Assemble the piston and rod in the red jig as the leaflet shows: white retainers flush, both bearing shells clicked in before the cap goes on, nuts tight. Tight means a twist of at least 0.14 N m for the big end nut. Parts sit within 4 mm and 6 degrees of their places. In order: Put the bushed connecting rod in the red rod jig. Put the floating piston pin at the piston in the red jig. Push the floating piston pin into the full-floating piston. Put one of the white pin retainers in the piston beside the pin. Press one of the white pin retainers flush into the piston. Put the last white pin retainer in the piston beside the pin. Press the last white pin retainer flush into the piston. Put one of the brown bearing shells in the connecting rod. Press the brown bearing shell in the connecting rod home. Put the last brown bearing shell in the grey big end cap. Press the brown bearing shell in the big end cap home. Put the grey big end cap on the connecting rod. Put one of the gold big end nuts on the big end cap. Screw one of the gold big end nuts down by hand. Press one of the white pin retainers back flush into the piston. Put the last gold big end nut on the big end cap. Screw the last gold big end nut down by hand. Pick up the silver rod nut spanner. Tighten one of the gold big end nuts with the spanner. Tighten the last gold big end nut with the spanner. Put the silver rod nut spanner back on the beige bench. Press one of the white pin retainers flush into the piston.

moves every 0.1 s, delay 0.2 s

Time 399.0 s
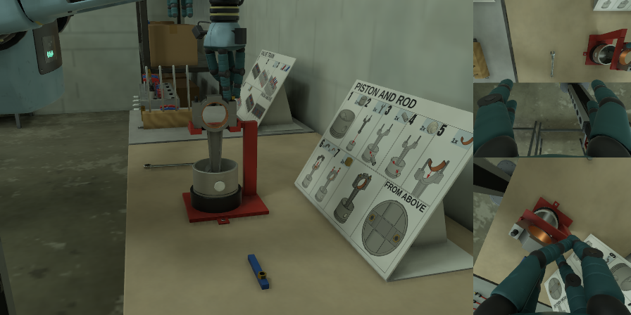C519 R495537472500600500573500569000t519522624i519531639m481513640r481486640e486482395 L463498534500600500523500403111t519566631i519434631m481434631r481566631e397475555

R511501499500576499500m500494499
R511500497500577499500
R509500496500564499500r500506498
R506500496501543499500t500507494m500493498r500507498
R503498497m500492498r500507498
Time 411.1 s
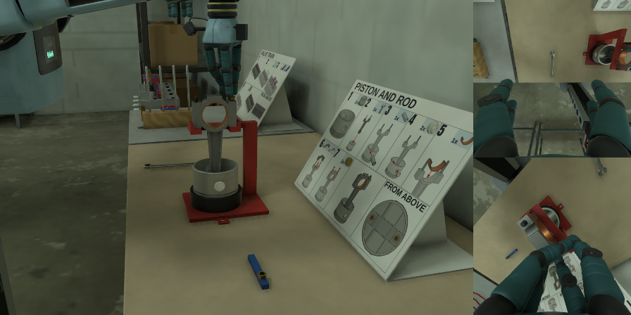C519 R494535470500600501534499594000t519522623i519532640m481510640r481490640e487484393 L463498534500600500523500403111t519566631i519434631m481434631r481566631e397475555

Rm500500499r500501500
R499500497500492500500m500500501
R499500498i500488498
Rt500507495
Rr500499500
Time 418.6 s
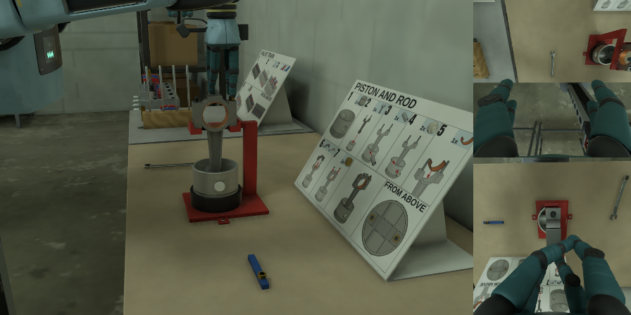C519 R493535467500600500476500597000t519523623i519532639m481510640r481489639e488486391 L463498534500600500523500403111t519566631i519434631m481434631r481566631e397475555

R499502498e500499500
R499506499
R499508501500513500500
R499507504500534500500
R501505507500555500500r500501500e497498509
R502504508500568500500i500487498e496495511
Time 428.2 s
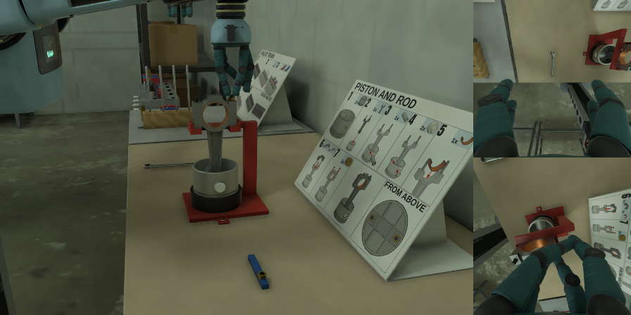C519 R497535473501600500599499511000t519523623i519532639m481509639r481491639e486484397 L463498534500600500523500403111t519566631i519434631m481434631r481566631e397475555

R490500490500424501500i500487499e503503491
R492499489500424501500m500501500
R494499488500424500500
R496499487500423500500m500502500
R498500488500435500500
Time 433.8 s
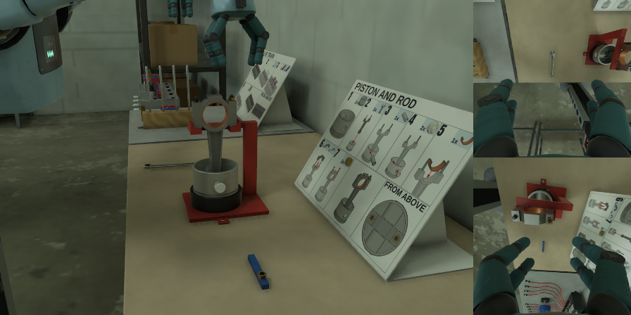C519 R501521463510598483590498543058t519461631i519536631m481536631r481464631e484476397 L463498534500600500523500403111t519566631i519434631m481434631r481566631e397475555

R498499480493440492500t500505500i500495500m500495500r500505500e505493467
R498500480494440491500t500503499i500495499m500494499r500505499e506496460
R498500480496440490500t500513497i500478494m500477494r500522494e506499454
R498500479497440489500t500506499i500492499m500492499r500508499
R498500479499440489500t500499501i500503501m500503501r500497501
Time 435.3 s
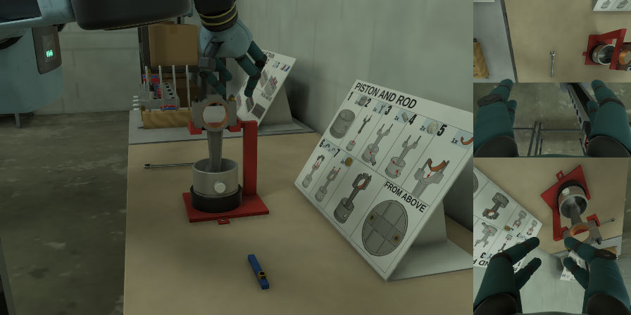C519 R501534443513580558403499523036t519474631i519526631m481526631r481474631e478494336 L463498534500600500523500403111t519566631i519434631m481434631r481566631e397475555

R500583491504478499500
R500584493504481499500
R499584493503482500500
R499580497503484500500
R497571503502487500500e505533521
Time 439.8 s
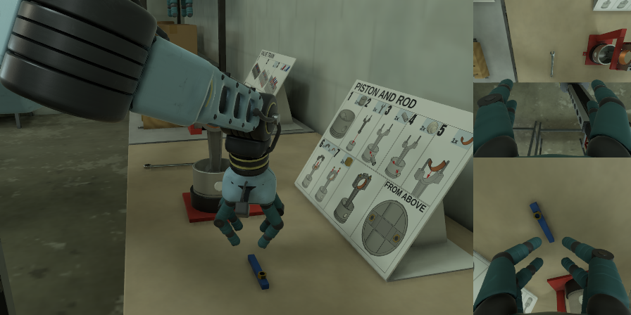C519 R507587403502598519401499516029t519477631i519522631m481523631r481477631e472505329 L463498534500600500523500403111t519566631i519434631m481434631r481566631e397475555

R501514487493504501500r500500499
hold
hold
hold
hold
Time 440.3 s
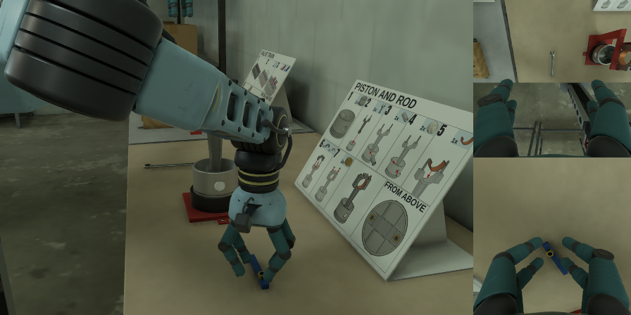C519 R509592391500600500404500528028t519478631i519523631m481522631r481478631e473506331 L463498534500600500523500403111t519566631i519434631m481434631r481566631e397475555

hold
hold
R500500501
hold
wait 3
R500504499500499500500t500503499i500495499m500494498r500505499
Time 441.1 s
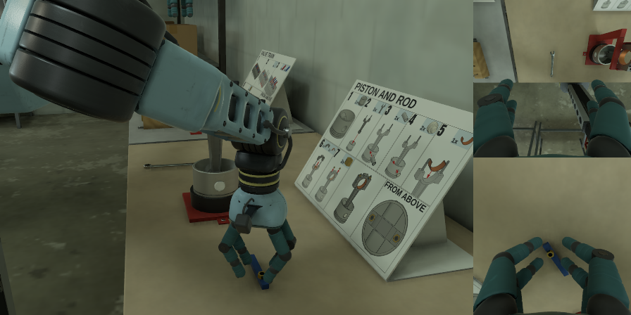C519 R509593391500600500404500529028t519478631i519523631m481522631r481478631e474506331 L463498534500600500523500403111t519566631i519434631m481434631r481566631e397475555

R501508498501498500500t500515495i500478492m500477491r500522492
R502513498501497500500t500505499i500492498m500491498r500508498
R501515498t500516494i500476489m500476489r500524489
R501513499t500493503i500509504m500511504r500490504
R500510499
R499507499
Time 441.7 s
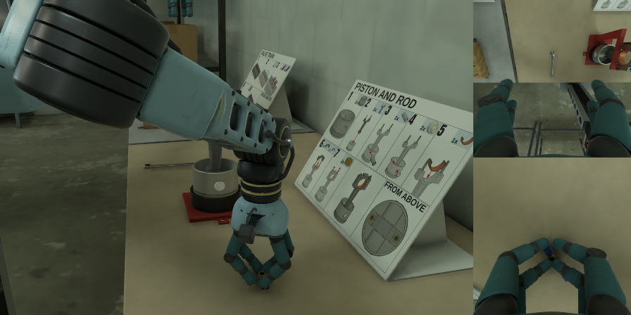C519 R510597391500600501403500526000t519491627i519505625m481505626r481493626e474507332 L463498534500600500523500403111t519566631i519434631m481434631r481566631e397475555

Rm500513505
hold
Rm500502501
hold
hold
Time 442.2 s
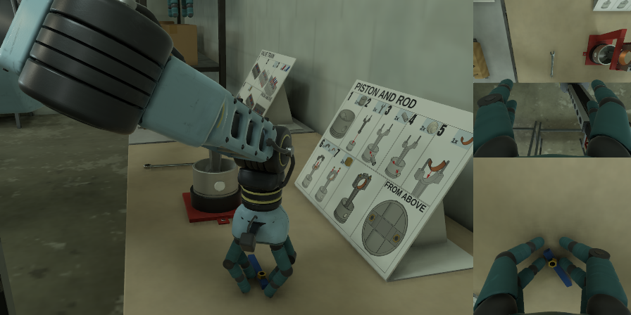C519 R510599390500600501403500526021t519481631i519518631m481519631r481481631e474508332 L463498534500600500523500403111t519566631i519434631m481434631r481566631e397475555

Rm500493500r500508500
Rm500483495r500517495
Rm500483495r500517495
Rm500484494r500518493
Rm500481491r500519491
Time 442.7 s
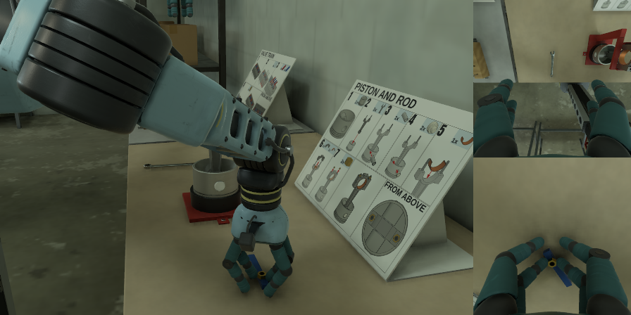C519 R510599390500600501403500526021t519481631i519518631m481513630r481487630e474508332 L463498534500600500523500403111t519566631i519434631m481434631r481566631e397475555

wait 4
R499495500
R499490500
R499479501
R498469504
R494455512
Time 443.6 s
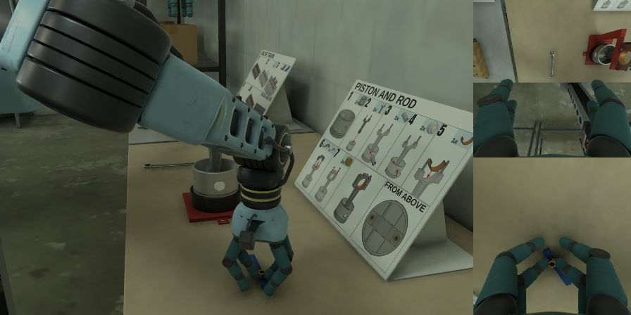C519 R510597390500600501403500526021t519481631i519518631m481512630r481488630e474507332 L463498534500600500523500403111t519566631i519434631m481434631r481566631e397475555

R489444520e503480500
R486435528
R484431532
R483429534
R483429535
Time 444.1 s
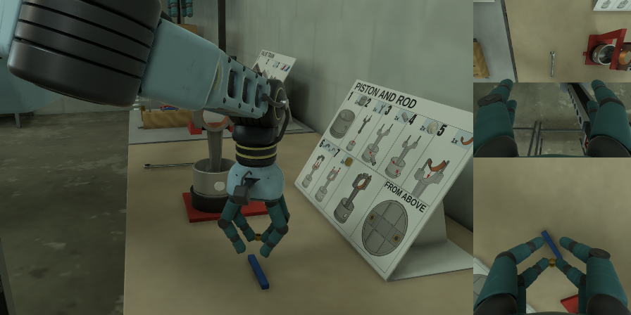C519 R507578397501600501403501526022t519481631i519519631m481512630r481488630e474500331 L463498534500600500523500403111t519566631i519434631m481434631r481566631e397475555

R483428535e514474519
R483428536
R483428536500501501500
R482429537
R479433541
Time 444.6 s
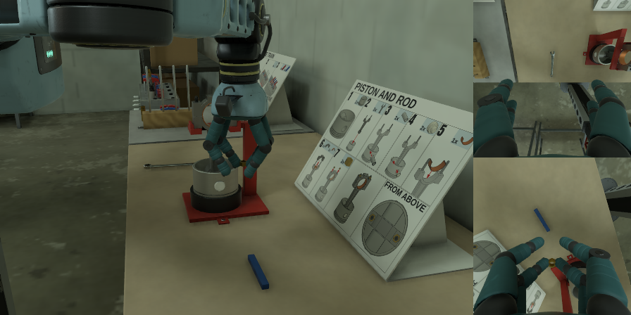C519 R501551410501600501404501526022t519481631i519519631m481512630r481488630e479491338 L463498534500600500523500403111t519566631i519434631m481434631r481566631e397475555

R477440547e516468544
R473453556
R470468564
R467486569500501500500
R466501570
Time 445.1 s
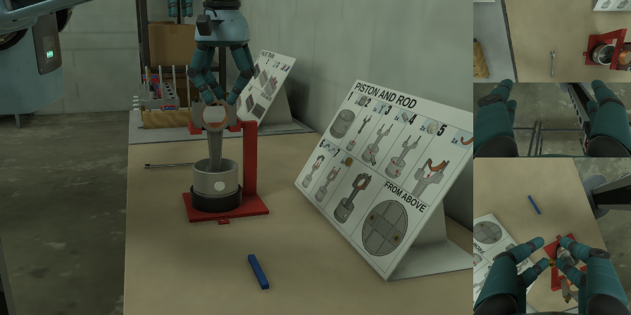C519 R493528428500600500404500527022t519481631i519519631m481512630r481488630e485480354 L463498534500600500523500403111t519566631i519434631m481434631r481566631e397475555

R466512569e507497569
R468518565e502500566
R475520550
R483519532
R491514516
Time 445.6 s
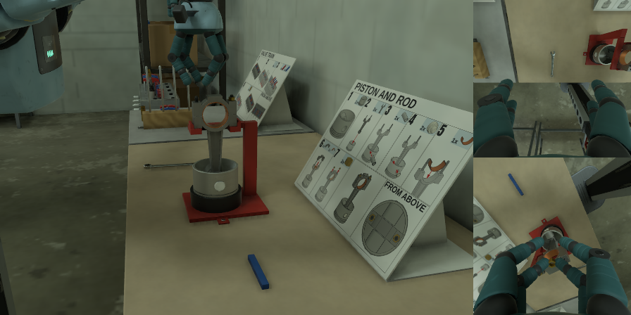C519 R482528452500600499404500528022t519481631i519519631m481512630r481488630e488478376 L463498534500600500523500403111t519566631i519434631m481434631r481566631e397475555

hold
hold
hold
hold
hold
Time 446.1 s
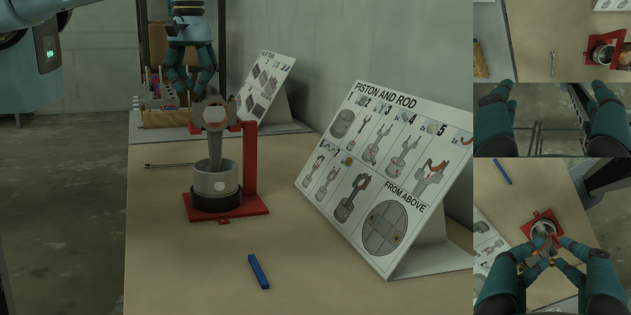C519 R478533460500600500404500528022t519481631i519519631m481512630r481488630e488479384 L463498534500600500523500403111t519566631i519434631m481434631r481566631e397475555

R499501498
R500503497
R500505497
R500506497
R499506497
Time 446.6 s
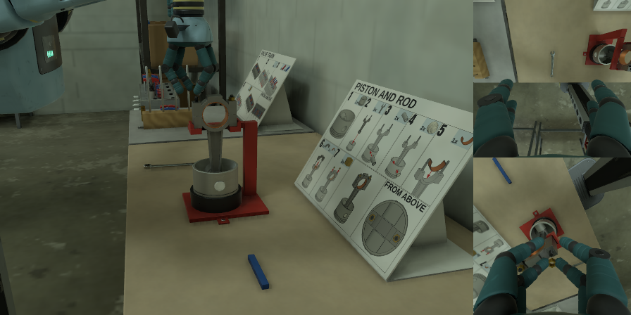C519 R478534460500600500404500528022t519481631i519519631m481512630r481488630e488480384 L463498534500600500523500403111t519566631i519434631m481434631r481566631e397475555

R499507497
R499507498
R499506498
R499506499
R499505499
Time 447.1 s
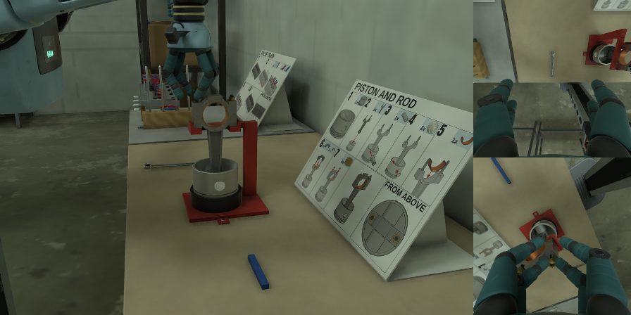C519 R478537460500600500404500528022t519481631i519519631m481512630r481488630e488481383 L463498534500600500523500403111t519566631i519434631m481434631r481566631e397475555

R499505499
R499504498
R499504498
hold
hold
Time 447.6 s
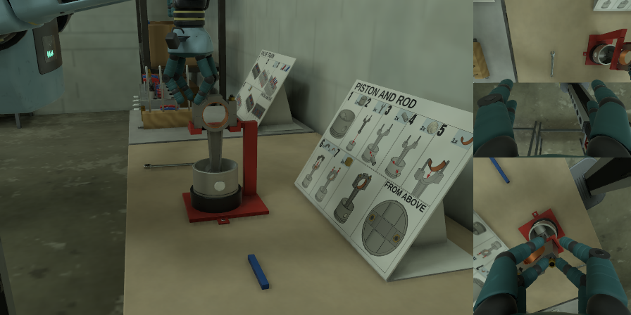C519 R478539460500600500404500528022t519481631i519519631m481512630r481488630e488482384 L463498534500600500523500403111t519566631i519434631m481434631r481566631e397475555

R497500499500512500500
R495500500500526501500
R493500503500545501500e498494506
R491500505500560500500e497491508
R491500508500570500500e495487512
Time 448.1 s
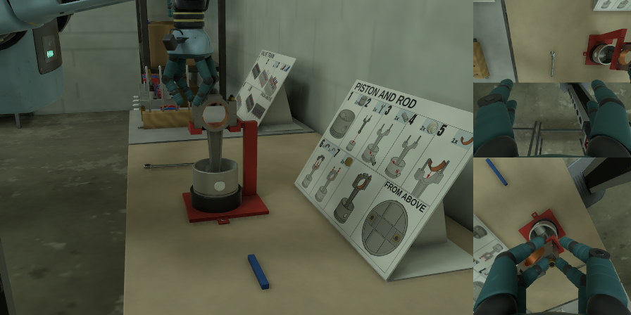C519 R478539460500600500407500537022t519481631i519519631m481512630r481488630e488482384 L463498534500600500523500403111t519566631i519434631m481434631r481566631e397475555

R492500510500576500500
R494500511500578500500
R497500512500579500500
R500500512501579500500e494490513
R502501511501577500500e494489512
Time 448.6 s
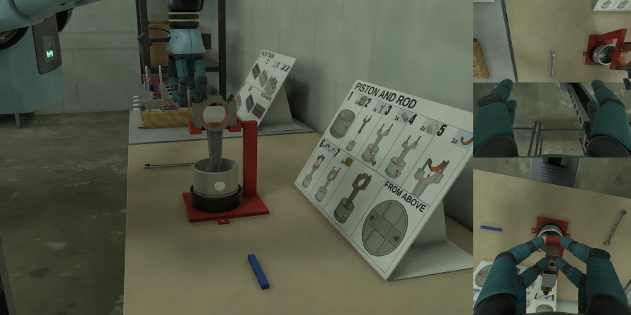C519 R475539464500600500480500598022t519481631i519519631m481512630r481488630e486477389 L463498534500600500523500403111t519566631i519434631m481434631r481566631e397475555

R503501509501567500500
R503501507501553500500
R502501504501534500500
R501501502501519500500
hold
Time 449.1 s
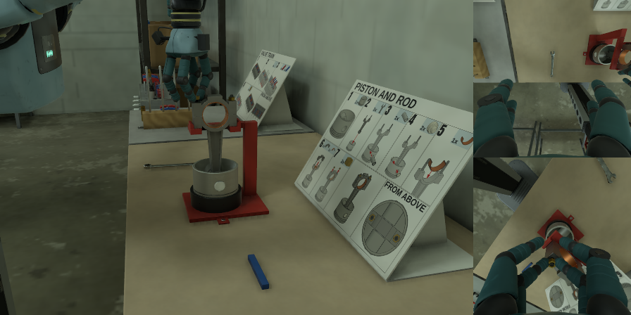C519 R476539467500600499560500580022t519481631i519519631m481511630r481488630e485474392 L463498534500600500523500403111t519566631i519434631m481434631r481566631e397475555

hold
R499500499500500500500
hold
hold
Rm500486494r500514494
Rm500495498r500505498
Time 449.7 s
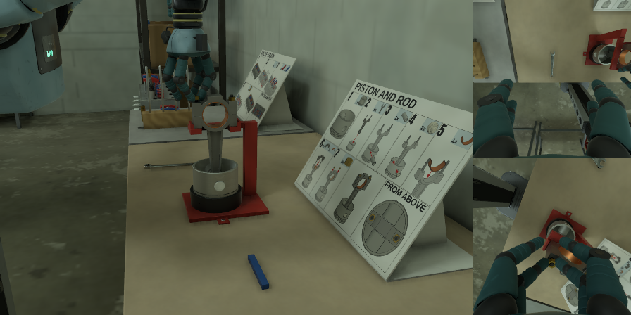C519 R476539468500600500573500569022t519481631i519519631m481511630r481488630e484474393 L463498534500600500523500403111t519566631i519434631m481434631r481566631e397475555

Rt500502500i500498500m500499500r500501500
R499498499r500501500
R499496499m500499500
R499492499
R499489499500497500500m500498499
R498486497500486500500r500503499
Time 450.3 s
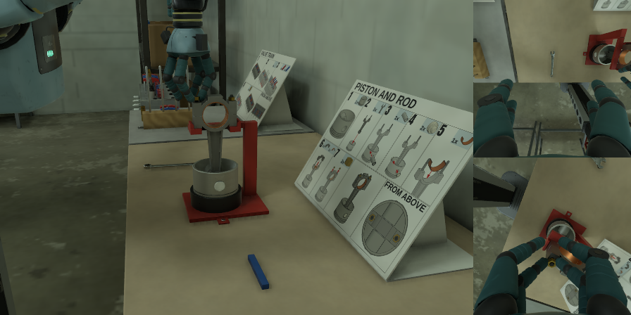C519 R476539468500600500572500569018t519483631i519517631m481513631r481486631e484474393 L463498534500600500523500403111t519566631i519434631m481434631r481566631e397475555

R496484495500471500500m500498499
R495484492500457500500m500503500r500498500e501499493
R495485490500448500500m500505501r500496500e502500492
R496485489500444500500r500495501e502501491
R498486489500444500500e503503491
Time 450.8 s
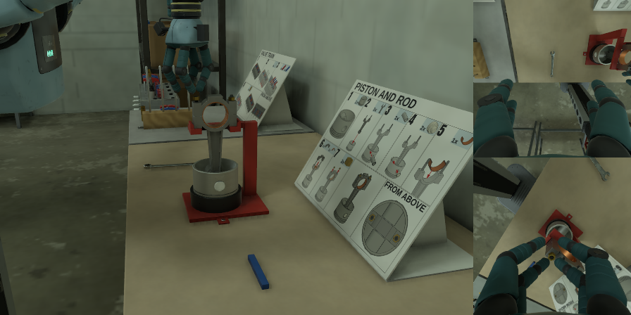C519 R475534467500600500549500587018t519483631i519517631m481512630r481487630e485473391 L463498534500600500523500403111t519566631i519434631m481434631r481566631e397475555

R499488490500450500500
R500490492500460500500m500501500
R500494494500474500500m500501500
hold
R499498498
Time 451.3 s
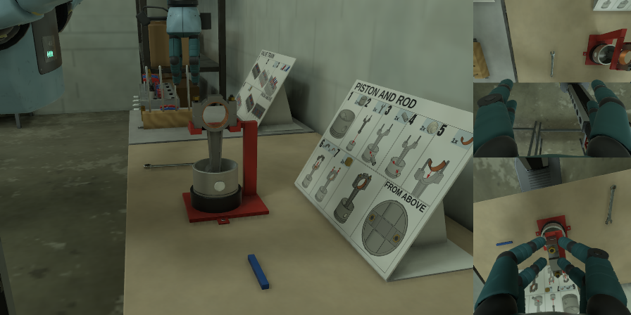C519 R475529464500600500484500599018t519483631i519517631m481516631r481484631e486474387 L463498534500600500523500403111t519566631i519434631m481434631r481566631e397475555

hold
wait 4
R499500498
R499500497
hold
hold
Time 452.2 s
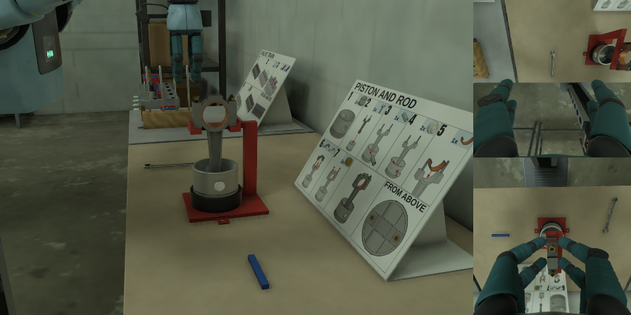C519 R475528463500600500477500597018t519483631i519517631m481517631r481484631e486474387 L463498534500600500523500403111t519566631i519434631m481434631r481566631e397475555

hold
hold
Rt500503501i500500501m500500501r500500501
Rt500514501i500496502m500496502r500499504
Rt500533497i500496507m500501508r500504507
Rt500547488i500494508m500495507r500506507
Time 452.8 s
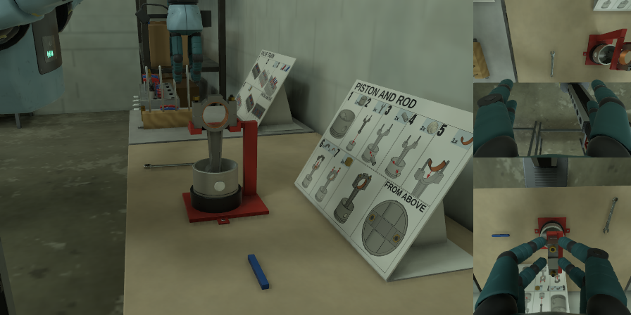C519 R475528463500600500477500597014t519486632i519516632m481516632r481483632e486474387 L463498534500600500523500403111t519566631i519434631m481434631r481566631e397475555

Rt500540485i500496506m500495506
Rt500527486i500494501r500505502
Rt500521485i500491500r500504500
Rt500516488i500489500m500497500
Rt500515488i500489500m500499500r500501500
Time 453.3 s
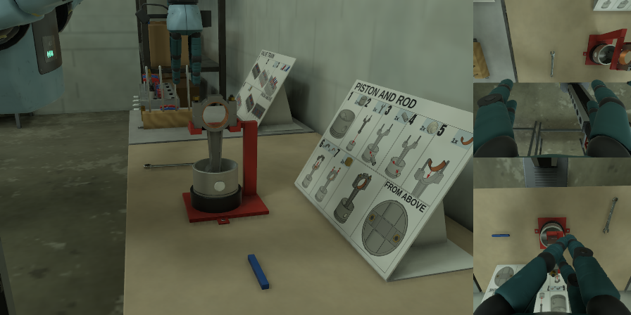C519 R475528463500600500477500597000t519518630i519528641m481512639r481488640e486474387 L463498534500600500523500403111t519566631i519434631m481434631r481566631e397475555

R499500498500494500500t500514487i500488500
R500501497500485500500i500491500
R501503495500471500500t500516485
R503505493500457500500t500513487e503508496
R504506492500446500500i500487499
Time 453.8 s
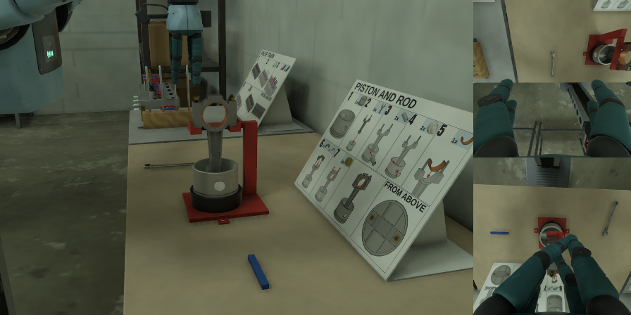C519 R475529463500600500469500595000t519519628i519531641m481510640r481490639e486475387 L463498534500600500523500403111t519566631i519434631m481434631r481566631e397475555

R506507492500439500500i500492500
R506508493500441500500
R506509495500449499500t500512489i500491500
R504510496500462499500t500511490i500491500e502507499
R502509497500477499500i500491500e501504501
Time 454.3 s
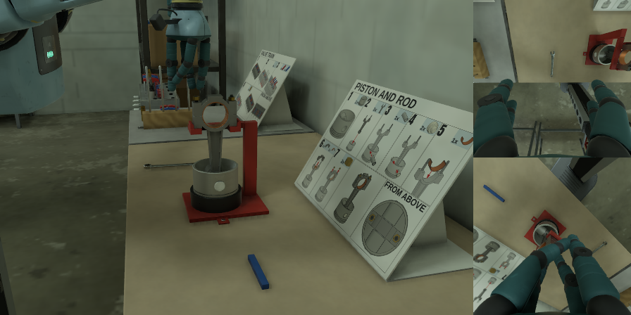C519 R477531460499600500414499552000t519520626i519533641m481510640r481490640e488479385 L463498534500600500523500403111t519566631i519434631m481434631r481566631e397475555

R500507498t500511491i500492500
Rt500510491
hold
Rt500509492i500492499
hold
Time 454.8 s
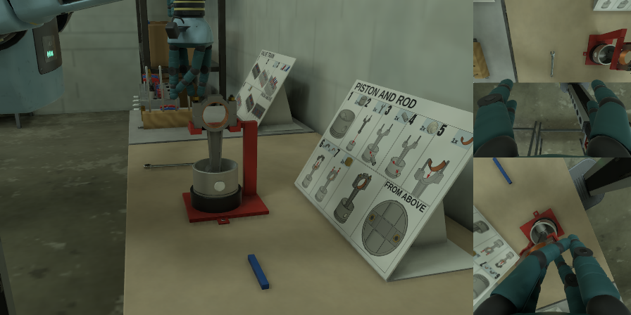C519 R478534460500600500404500528000t519520626i519532641m481510640r481490640e488481384 L463498534500600500523500403111t519566631i519434631m481434631r481566631e397475555

hold
R499503499t500508493i500492499
R499506499500504500500i500490498
R496507500500523500500i500491499
R493505502500545500500t500507494i500489498
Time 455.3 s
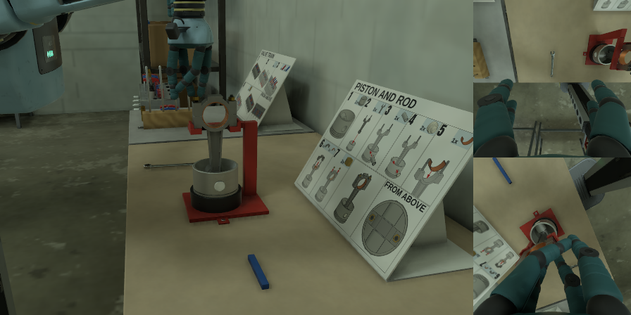C519 R478535460500600500404500528000t519521625i519531640m481510640r481490640e488482384 L463498534500600500523500403111t519566631i519434631m481434631r481566631e397475555

R491504505500562500500i500491499e497493509
R491503507500572500500m500498500e496490510
R493501509500575500500t500507494e495488512
R494500510500576500500i500491500m500495499r500504499e495490512
R496500510500576500500r500505499e495491512
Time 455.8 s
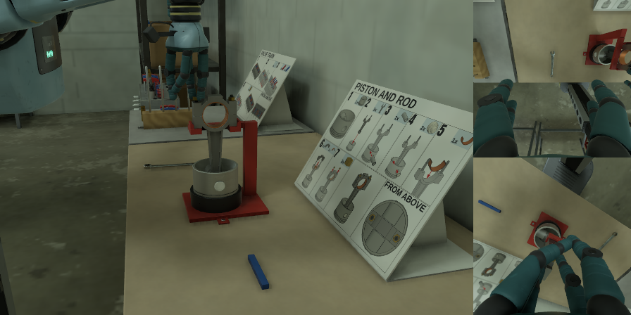C519 R476536462501600500440500580000t519521624i519531639m481514640r481487640e488480386 L463498534500600500523500403111t519566631i519434631m481434631r481566631e397475555

R498500510501577500500t500507493e495491511
R501500510501577500500t500507494i500491500e495491511
R504499509501577500500m500494499r500506499e495491510
R506499509501576500500r500507499e495491509
R507499507501573500500m500493498e495491508
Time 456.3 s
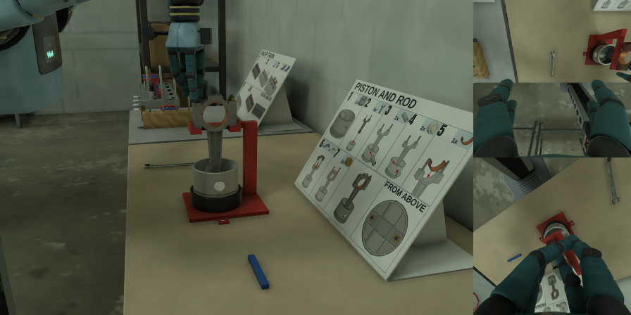C519 R476536467500600499545501589000t519521624i519531640m481513640r481486640e485475391 L463498534500600500523500403111t519566631i519434631m481434631r481566631e397475555

R505500504501554500500i500491499m500494499r500509498
R503499502m500492498
R501495500r500509498
R499492499500501500500m500493498
R496492497500479500500t500507495m500491498r500509498
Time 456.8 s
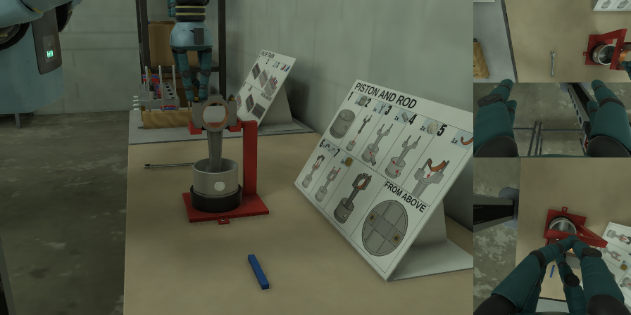C519 R478536469500600500591500542000t519521624i519531639m481513640r481487640e484473393 L463498534500600500523500403111t519566631i519434631m481434631r481566631e397475555

R493494495500456500500i500491499r500509498
R492498492500438500500m500497499r500504499e504508495
R492499489500428500500m500502500r500499500e505509493
R494499488500425500500t500506494m500503501r500497501e505509491
R496499487500424500500e506511489
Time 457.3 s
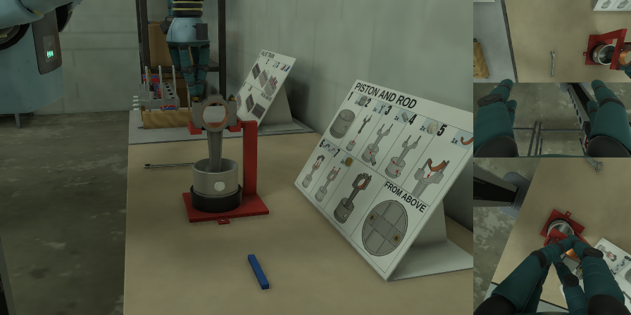C519 R476534468500600500565500576000t519522624i519531639m481507639r481493639e485474392 L463498534500600500523500403111t519566631i519434631m481434631r481566631e397475555

R498500487500424500500i500490500e505510491
R500500487500424500500t500506494r500499500
R502500488500424500500r500499500
R505500488499423500500i500491500m500501500r500498500
R507499490500423500500m500502500r500500499e504511492
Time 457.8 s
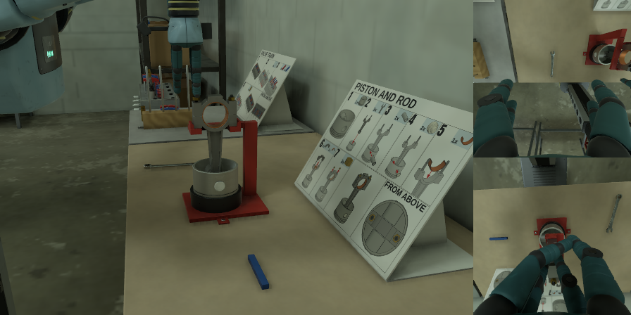C519 R475534463500600500470500595000t519522623i519531639m481510640r481490640e487477388 L463498534500600500523500403111t519566631i519434631m481434631r481566631e397475555

R508500491499427500500t500507495m500501500r500500499e503509494
R506499494500446500500m500499500r500501500
R503500496i500491499m500499500
R501504497
R499508498500499499500
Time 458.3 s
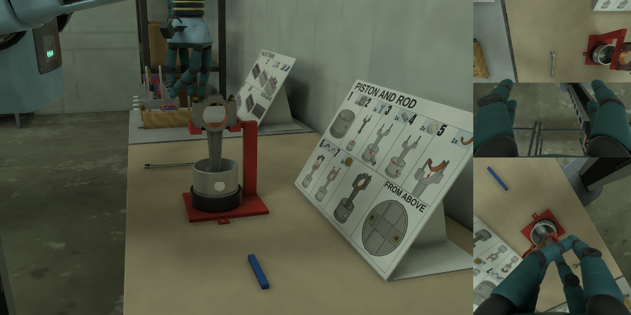C519 R478534460500600500405500532000t519522624i519531640m481511640r481490640e488482384 L463498534500600500523500403111t519566631i519434631m481434631r481566631e397475555

R496508500500521499500m500501500r500499500
R493505502500544500500r500502499
R491504505500563500500m500501500r500503499e497492508
R491502507500572501500m500501500r500502499
R493501509500576500500t500506495r500503499
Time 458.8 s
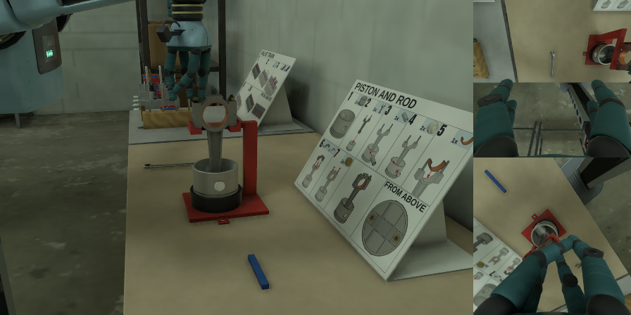C519 R477536460501600500414500551000t519522624i519531639m481513640r481487640e488483384 L463498534500600500523500403111t519566631i519434631m481434631r481566631e397475555

R494500510500576500500i500490499
R496500511500576500500e495490512
R499500511501576500500e495490512
R501500511501577500500e495490510
R503499510501577500500m500498499r500507499e495490510
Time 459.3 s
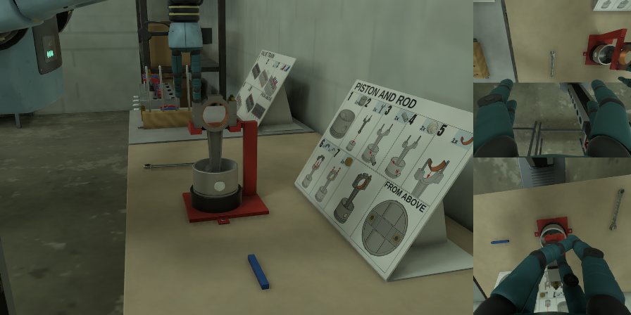C519 R475536464500600499496501600000t519522624i519531639m481515641r481487640e487479389 L463498534500600500523500403111t519566631i519434631m481434631r481566631e397475555

R505499509501577500500i500491500e495490509
R507499507501573500500t500506494m500497499r500505499e495490507
R507500504500554500500m500493498r500507499
R504499501m500495498r500507498
R502495500m500494498r500507498
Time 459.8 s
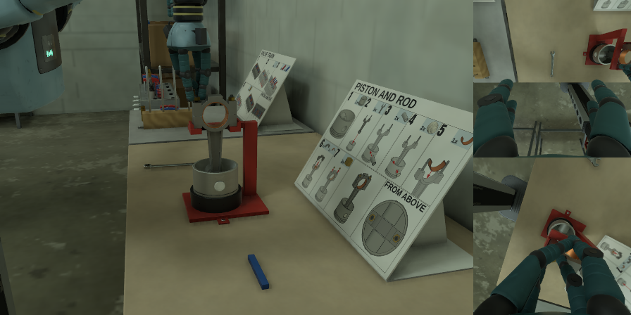C519 R477536469499600500586501551000t519522623i519532639m481514640r481487640e484474393 L463498534500600500523500403111t519566631i519434631m481434631r481566631e397475555

R499492499501501499500m500493498r500506499
R496491497501479499500r500508498
R493494494500456500500t500506495m500493498r500508498
R492498492500437500500m500496500r500505499e504508495
R492499490500428500500m500501501r500498500e505510493
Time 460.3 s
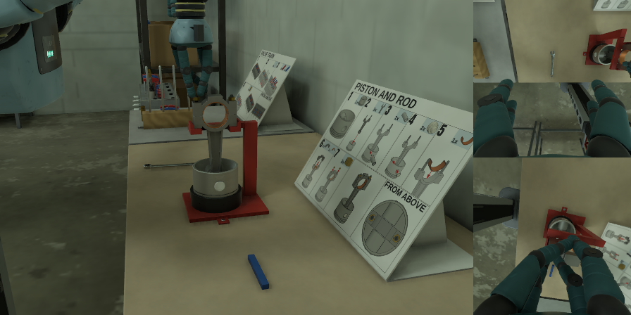C519 R477534469500600500587500550000t519522623i519531639m481508638r481492639e484473393 L463498534500600500523500403111t519566631i519434631m481434631r481566631e397475555

R494500488500425500500r500497501e505509492
R495499487500424500500i500491499m500500501e505510491
R498500486500424500500m500502501e505511490
R500499487500424500500t500507496r500499500e505512490
R503500487499424500500i500491499e505512490
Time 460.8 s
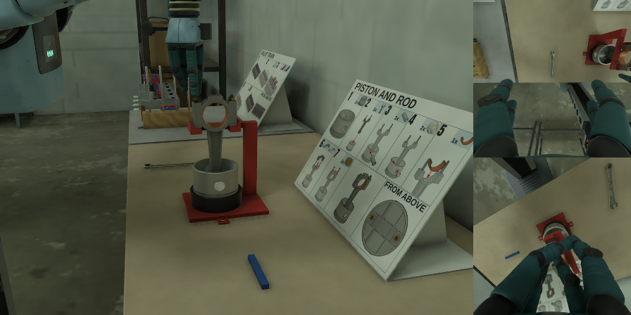C519 R475534465500600500510500599000t519522623i519531639m481508639r481490640e486477390 L463498534500600500523500403111t519566631i519434631m481434631r481566631e397475555

R505499488500423500500m500501500e504510492
R507500490499423500500t500506495m500502500
R508500491500427500500i500490500m500500499
R506500494500446500500t500505494m500500499
Rm500499500
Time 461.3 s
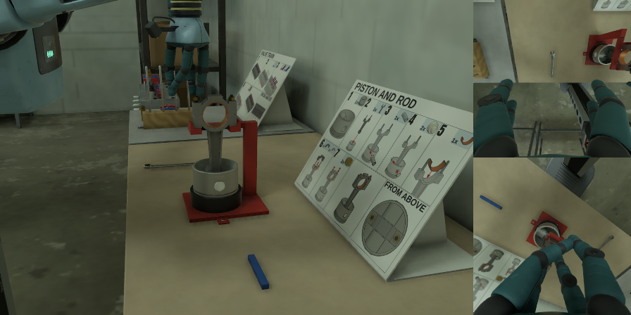C519 R477534461500600500415500553000t519523624i519532639m481511640r481490640e488482385 L463498534500600500523500403111t519566631i519434631m481434631r481566631e397475555

hold
hold
Rt500506495
Rm500501500
hold
